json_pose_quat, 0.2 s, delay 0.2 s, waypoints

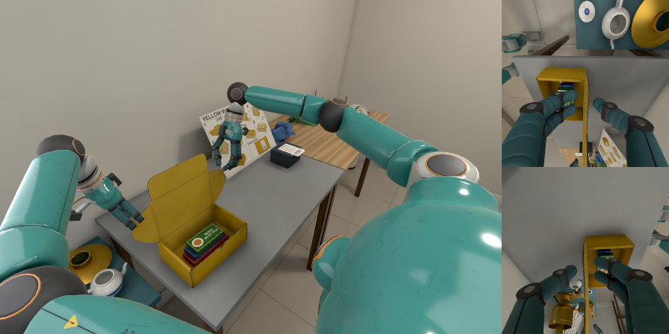R 624 -179 219, 0 34 -94, -100 1 0, 24, tips 0 -21 145, 12 21 146, -12 20 147. L 623 156 217, 0 -34 -94, 100 0 0, 22, tips 0 20 145, 12 -19 146, -12 -19 146. Base. Camera 91 332 679, 53 -65 -54, -77 -64 2
{"right": {"position": [0.624, -0.179, 0.219], "rotation": [0.122, -0.695, 0.699, 0.121], "gripper": 0.024, "thumb": [0.000, -0.021, 0.145], "index": [0.012, 0.021, 0.146], "middle": [-0.012, 0.020, 0.147]}, "left": {"position": [0.623, 0.156, 0.217], "rotation": [0.122, 0.697, 0.696, -0.122], "gripper": 0.022, "thumb": [0.000, 0.020, 0.145], "index": [0.012, -0.019, 0.146], "middle": [-0.012, -0.019, 0.146]}, "base": [0.000, 0.000, 0.000]}

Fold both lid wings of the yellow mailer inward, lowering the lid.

{"right": {"position": [0.626, -0.170, 0.197], "rotation": [0.121, -0.693, 0.700, 0.121], "gripper": 0.014, "thumb": [0.000, -0.017, 0.144], "index": [0.012, 0.017, 0.146], "middle": [-0.012, 0.017, 0.146]}, "left": {"position": [0.623, 0.147, 0.193], "rotation": [0.123, 0.696, 0.697, -0.123], "gripper": 0.008, "thumb": [0.000, 0.013, 0.143], "index": [0.012, -0.014, 0.144], "middle": [-0.012, -0.015, 0.145]}}
